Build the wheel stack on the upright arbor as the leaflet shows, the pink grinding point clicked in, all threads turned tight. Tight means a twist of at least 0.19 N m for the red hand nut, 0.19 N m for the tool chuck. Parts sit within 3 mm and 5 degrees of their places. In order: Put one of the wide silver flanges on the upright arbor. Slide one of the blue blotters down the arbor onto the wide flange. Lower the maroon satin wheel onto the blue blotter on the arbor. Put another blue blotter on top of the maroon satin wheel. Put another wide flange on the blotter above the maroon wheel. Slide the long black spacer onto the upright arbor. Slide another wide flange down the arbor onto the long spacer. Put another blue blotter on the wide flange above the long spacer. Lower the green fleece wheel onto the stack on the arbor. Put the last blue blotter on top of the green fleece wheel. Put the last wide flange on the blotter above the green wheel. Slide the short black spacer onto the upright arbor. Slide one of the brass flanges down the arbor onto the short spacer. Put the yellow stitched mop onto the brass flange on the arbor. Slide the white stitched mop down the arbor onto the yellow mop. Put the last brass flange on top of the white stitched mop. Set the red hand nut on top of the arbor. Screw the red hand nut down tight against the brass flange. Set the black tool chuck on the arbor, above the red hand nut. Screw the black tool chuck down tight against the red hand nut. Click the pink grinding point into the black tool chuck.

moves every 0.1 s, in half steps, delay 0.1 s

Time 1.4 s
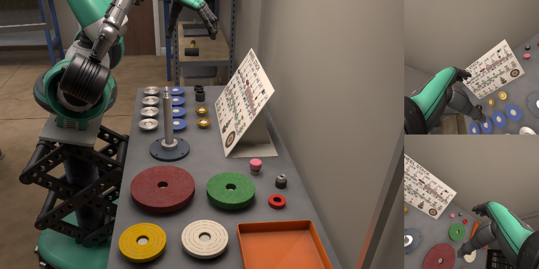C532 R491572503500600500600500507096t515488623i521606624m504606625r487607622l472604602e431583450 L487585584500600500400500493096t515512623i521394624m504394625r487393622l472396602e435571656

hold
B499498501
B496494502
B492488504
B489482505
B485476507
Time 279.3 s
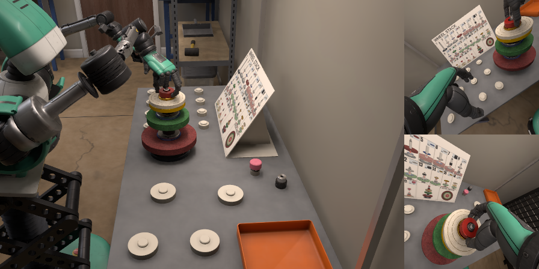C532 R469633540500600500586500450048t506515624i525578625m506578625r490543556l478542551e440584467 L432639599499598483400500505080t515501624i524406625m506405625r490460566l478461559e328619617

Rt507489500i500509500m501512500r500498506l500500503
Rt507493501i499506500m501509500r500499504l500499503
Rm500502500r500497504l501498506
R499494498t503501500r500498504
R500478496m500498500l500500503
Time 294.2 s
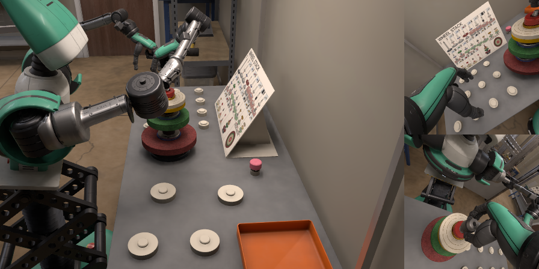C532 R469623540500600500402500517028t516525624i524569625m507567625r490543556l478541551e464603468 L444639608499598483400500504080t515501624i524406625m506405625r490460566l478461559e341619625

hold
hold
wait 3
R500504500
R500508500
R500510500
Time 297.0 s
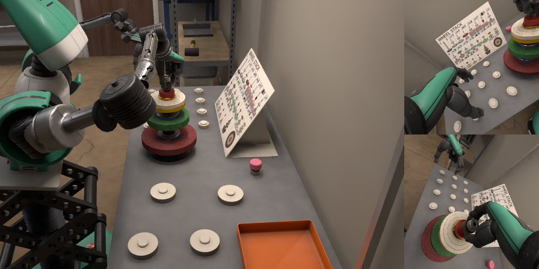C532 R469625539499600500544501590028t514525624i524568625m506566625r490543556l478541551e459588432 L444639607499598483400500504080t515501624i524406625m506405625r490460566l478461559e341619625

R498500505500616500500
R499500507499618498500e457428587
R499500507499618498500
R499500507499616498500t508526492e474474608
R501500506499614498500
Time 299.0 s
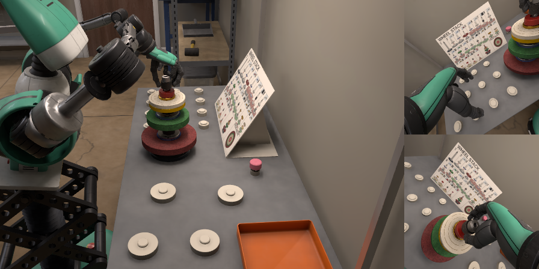C532 R469625539500600499591500541038t513520624i524573625m505572626r490543556l478541551e452573446 L444639608499598482400500504080t515501624i524406625m506405625r490460566l478461559e341619625

R500500500501384502500m501503499r500498504l500499504e534574435
R502500499503384501500r500499506l501499506
R502500499503384501500r500499505
R502502499501382502500l501499504
R500500500501382502500r500500502l500500502e532566544
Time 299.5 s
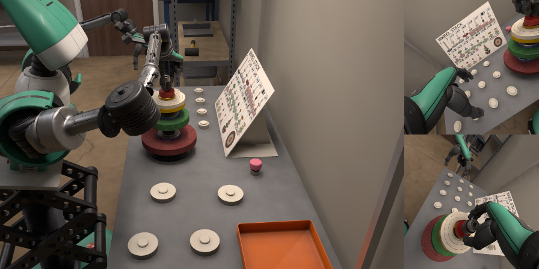C532 R469625539501600499501501600044t514517624i524576625m506576625r490540565l479539558e463596434 L444639608499598483400500504080t515501624i524406625m506405625r490460566l478461559e341619625

R498500501502382504500r500500501l500500501
R498500501501382502500e519538585
R498500501501382502500t501502500i500498500m500499500
R498498501499382503500t501508500i500493500m500493500e497508616
R496498502499386503500t500512500i500488500m500488500
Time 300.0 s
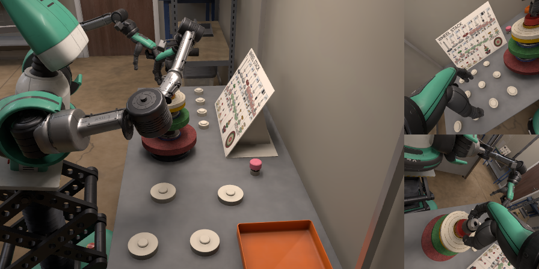C532 R469625539501600501420500560043t515518624i524575625m506576625r490540566l478539559e467605450 L444639608499598483400500504080t515501624i524406625m506405625r490460566l478461559e341620625

R496498500498420501500t500511500i500492500m500489500
R497500499498464501500t500501499i499499499m500501499
Rt501509497i499498498m500501498r500500498l501500498
Rt501517494i499494497m500497497r500500497
R499500498498504501500t501517495i499492498m500493498l501500497
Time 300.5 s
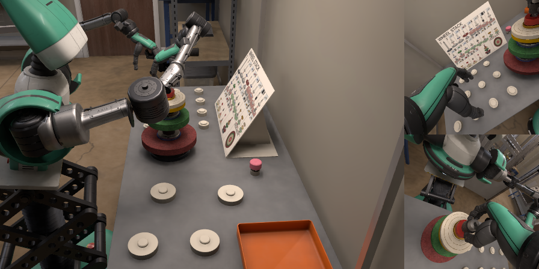C532 R469625539500600501402500517030t515526623i524570625m506571624r490540564l479539558e464605467 L444639608499598483400500504080t515501624i524406625m506405625r490460566l478461559e341619624

R497498499497538499500t502518496i499488498m499490498r500500497e508498458
R497498499499580498500t502517496r500500497l501500497
R499498498500606500500t502518495e511498391
R499500498500612500500t502519495i499491498r500500497l500500498
R500500500502614499500m500492497l500500498e491474399
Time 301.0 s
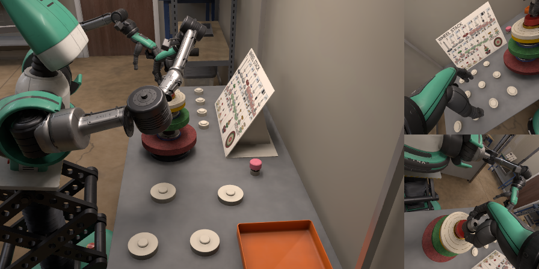C532 R469625539500600499427501568029t514526624i524569625m506569625r490540560l479539555e467605453 L444639608499598483400500504080t515501624i524406625m506405625r490460566l478461559e341620625

R500500500502614499500
R500498500502614499500r500501498l500501498
R500498500502614499500e469438453
R501498502502614499500
R501498502502614499500r499501499l500501499e461416502
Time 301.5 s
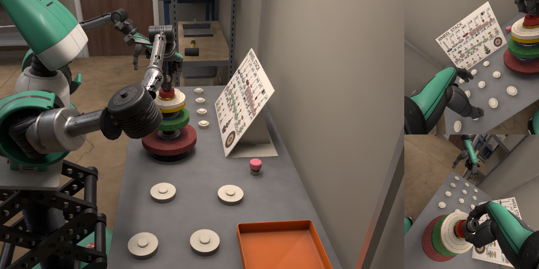C532 R468625539500600499520501598028t515525624i524569625m506569625r490541557l479540552e462594433 L444639608499598482400500504080t515501624i524406625m506405625r490460566l478461559e341619625

R501498502500614500500
R501498502500614500500
R501498502500614500500r500501499l500501500e462428576
R501498502500614500500
R501498502499614498500e460450601
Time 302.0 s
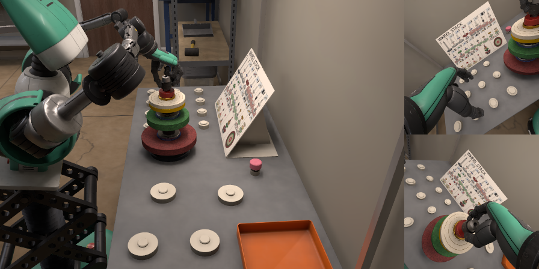C532 R468626539499600500597501525029t515525624i524568625m506569624r490542556l478542551e450572447 L444639608499598483400500504080t515501624i524406625m506405625r490460566l478461559e341619625

R500498500499612498500t502517495i498492498m500494498r500501499
R500498500498584501500t501507498i499497499m500498499r500501500
R500498500498546501500t500499500i500501500m500501500r500499500
R500500500498486501500m500501500r500499500e501498488
R499500498500426500500t501499500i501502500m500502500
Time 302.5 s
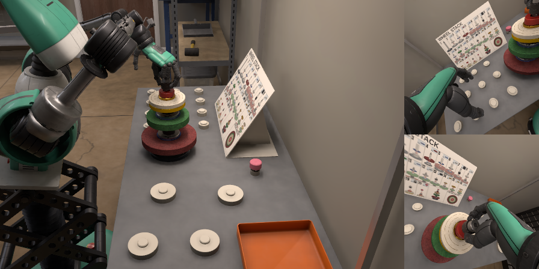C532 R469626539500600500595500467032t513523624i524569625m506570625r490542556l478542551e445568462 L444639608499598482400500504080t515501624i524406625m506405625r490460566l478461559e341619625

R499500498501392502500t501499500i500503500m500502500e532524400
R501500497501384502500t500496500i500506500m500504500r500500501
R501500497500384500500t500494500i500506500m500504500r500500503l500500503
R500500500500382500500t500496500i500504500m500504500r500499504l501498505e538568416
R498502501501384502500r500499507l500499503
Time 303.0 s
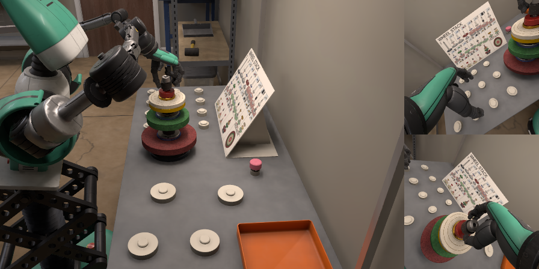C532 R469626539500600499575500566043t515517624i524576625m506575625r490541559l478541554e455579437 L444639608499598482400500504080t515501624i524406625m506405625r490460566l478461559e341619624

R498500501501386502500l501498504
R501500497501388502500r500500504
R502500499501388502500r500500502l501499503e532572510
R500500500502386504500r500500502l500500502
R498500501502384504500m500500501
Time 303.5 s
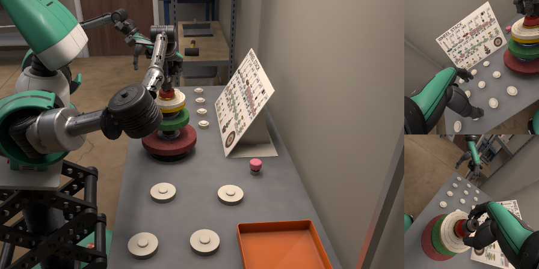C532 R469625539501600499495501600044t515517624i524576625m506576625r490541565l479539558e462594433 L444639608499598483400500504080t515501624i524406625m506405625r490460566l478461559e341619625

R498500501502382504500l500500501e523546585
R498500501501382502500i499499500
R498500501501382502500t500506500i499494500m500494500e502510614
R498500501499382503500t500512500i500488500m500489500
R498498501499412503500t500512500i500489500m500488500
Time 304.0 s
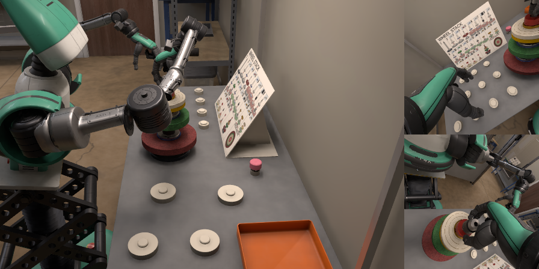C532 R469626539501600500411501546038t515520624i523573625m506573626r490541566l479539559e466604454 L444639608499598483400500504080t515501624i524406625m506405625r490460566l478461559e341619625

R498500501499456503500t501499500i500500499m500499499
Rt500504498i499499499m500499498r500500499l500500499
Rt500513496i499495498m500496497r500500497l501500497
Rt501520495i499491498m500492497
Rt501517496m500491497r500500497l501501497
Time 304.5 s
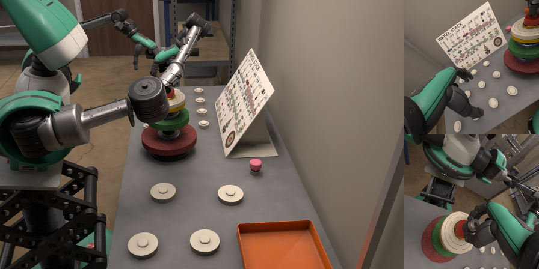C532 R469626539500600500402500518029t515525624i524570625m506570625r490541564l479539557e464605467 L444639608499598483400500504080t515501624i524406625m506405625r490460566l478461559e341619625

R497498499500510500500t501518495i499489498m500489497r500500497l501500498
R497498499500550500500l500500498e510498445
R500498500500590500500t502519495r500500497l500500498
R499498498500610500500l500500498
R500500500502614499500e498484391
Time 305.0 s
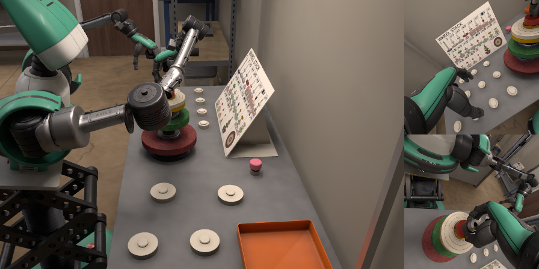C532 R469626539500600499418500557028t515525624i524568625m506569625r490540560l479540554e466604457 L444639608499598482400500504080t515501624i524406625m506405625r490460566l478461559e341619625

R500500500502614499500r500501497l500501498
R500498500502614499500
R500498500500614500500e470442437
R500498500500614500500
R500498500502612499500r499501499l500501499
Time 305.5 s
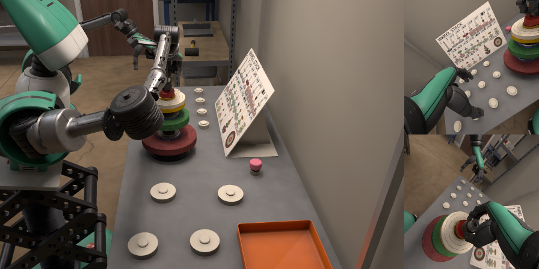C532 R468626539500600499506501600028t515525624i524568625m506569625r490541557l479541552e463596434 L444639608499598482400500504080t515501624i524406625m506405625r490460566l478461559e341620625

R500498500502612499500e461418511
R500498500500614500500
R501498502500614500500e460420563
R501498502499614498500
R500498500499614498500e459442595
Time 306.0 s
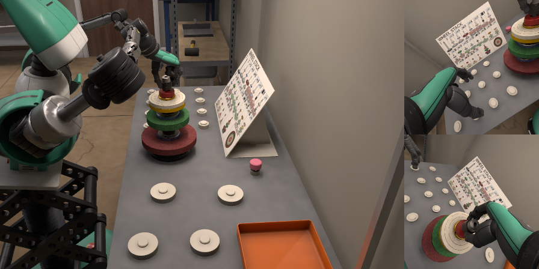C532 R468626539499600500588501548028t515525624i524568625m506568625r490542556l478542551e453576439 L444639608499598483400500504080t515501624i524406625m506405625r490460566l478461559e341619625

R500498500500614500500
R500498500500606500500t501515496i499494498m500494498
R500498500498574501500t500504499i500498499m500498499e476488571
R500498500498530501500t500499500i500501500m500501500
R499500498500466500500t501499500i500502500m500501500
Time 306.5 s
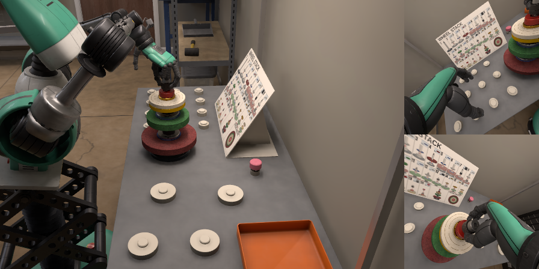C532 R469626539500600500594500467031t514523624i525568625m506569625r490542556l478542551e444567462 L444639608499598482400500504080t515501624i524406625m506405625r490460566l478461559e341619625

R499500498500414500500t501499500i500502500m500502500
R501500497500388500500t501498500i500503500m500502500e536528399
R501500497500384500500t500494500i500506500m500506500r500499502l500499501
R500500500501384502500t500494500r500500504l500499504
R498502501501384502500t500496500i499504500r500499503l500499503e539572422
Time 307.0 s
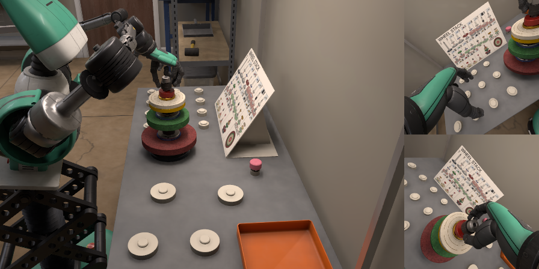C532 R469626539500600499589500545040t515519624i525574625m506574626r490541557l478541551e450572444 L444639608499598483400500504080t515501624i524406625m506405625r490460566l478461559e341619624

R500500500501384502500t500499500r500499506l501499505
R500500500501386502500t500501500
R502500499503388501500r500500504l500500503e537582490
R500500500503388501500r500500502l500500502
R500500500501386502500r500500502
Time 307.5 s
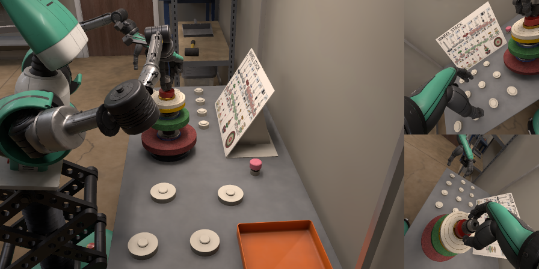C532 R469626539501600499508501600044t515517624i524576625m506576626r490540564l478540557e460591432 L444639608499598483400500504080t515501624i524406625m506405625r490460566l478461559e341619625

R498500501500384504500e528554567
R499500503500382504500l501500501
R499500503501382502500t500502500i500498500m500497500
R496500502501382502500t500508500i500493500m500492500e499508615
R496498500499388503500t500512500i500488500m500488500
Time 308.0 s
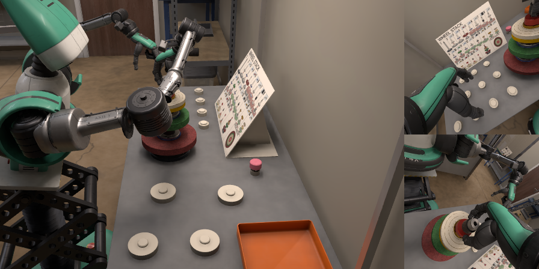C532 R469626539501600500413501549039t515520624i524574625m506573626r490540566l479540559e466604456 L444639608499598483400500504080t515501624i524406625m506405625r490460566l478461559e341619625

R496498500499424503500t500505500i500495500m500499499
Rt500502499i500500499m500499498r500500499
Rt500511497i499499499m500497498r500500497l500500498
Rt501519494i499494498m500492497
R498498501500504500500i499493498r500500497l501500497
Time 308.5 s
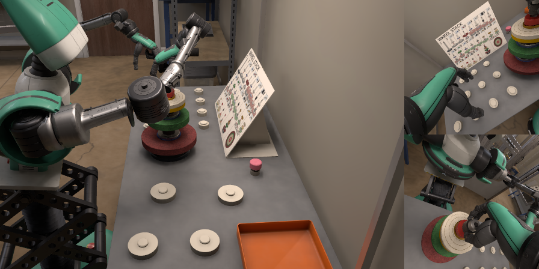C532 R469626539500600500402500518030t515525624i523570625m506570625r490540564l479540558e464604466 L444639608499598483400500504080t515501624i524406625m506405625r490460566l478461559e341619625

R498498501499540498500t502518495i499490498m500488497r500500497
R498498501499584498500l501501498e513496417
R499498498500608500500m499490497r500500497l500500498
R499498498503612501500t501519495i499492498l500500498
R500498500502614499500r500501497l500500498e488472398
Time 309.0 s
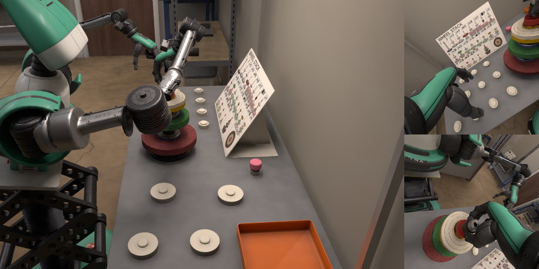C532 R468626539500600499436501577028t515525624i524569625m506569625r490540560l479540554e466604447 L444639608499598482400500504080t515501624i524406625m506405625r490460566l478461559e341619624

R500498500500614500500
R500498500502614499500r500501498l500501498
R500498500502614499500e465432453
R501498502502614499500r500501498
R501498502500614500500e457412509
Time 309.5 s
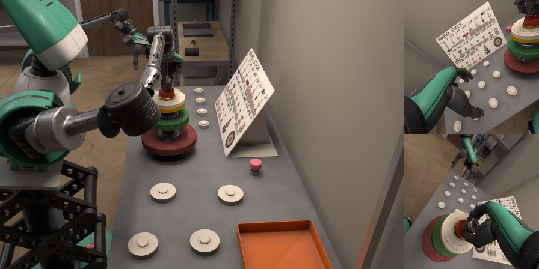C532 R468626539500600499522500598028t516525624i524569625m506569625r490541557l478541552e461593432 L444639608499598482400500504080t515501624i524406625m506405625r490460566l478461559e341619625

R501498502500614500500
R501498502500614500500t500519495r499501499l500501499
R502498499502614499500e459430577
R502498499500614500500
R502496499499614498500e472468602
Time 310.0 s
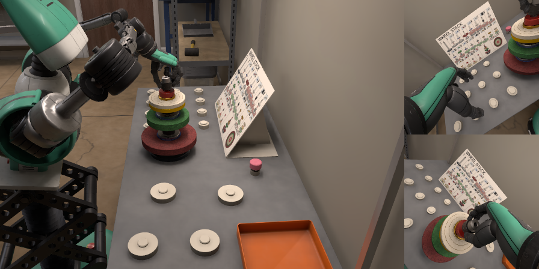C532 R468626539500600501594500533028t515525624i524568625m506568625r490543556l478542551e450572442 L444639608499598483400500504080t515501624i524406625m506405625r490460566l478461559e341619625

R500498500497610499500t501516496i499494499m500492498
R500498500500580500500t500506499i500498500m500497499
R499498498500542500500t501500500i500501500m500501500
R501500497500478500500t501499500i500502500
R501500497498422501500t501499500i500502500m500502500
